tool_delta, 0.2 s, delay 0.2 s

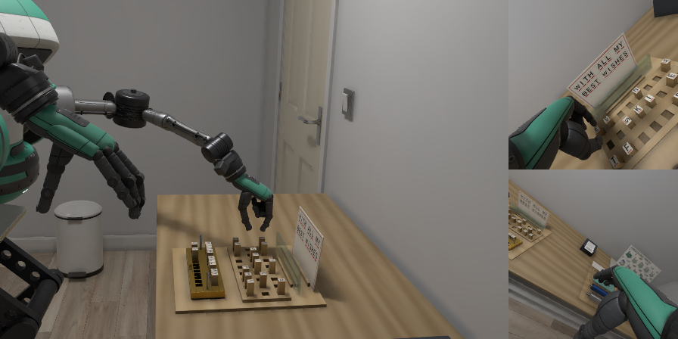R -206 240 682, 0 100 0, 99 0 11, 96, tips 15 -12 123, 21 106 124, 4 106 125, -13 107 122, -28 104 102. L 26 495 1299, 0 100 -1, -100 0 3, 9, tips 15 -30 124, 15 -64 125, 6 -44 74, -10 -41 66, -21 -39 59. Base. Camera 579, 1 26 97, 100 -4 0

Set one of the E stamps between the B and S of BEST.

R500500500 L488482530500499477501t500500500i499501500m500500500l500500499 B500500500
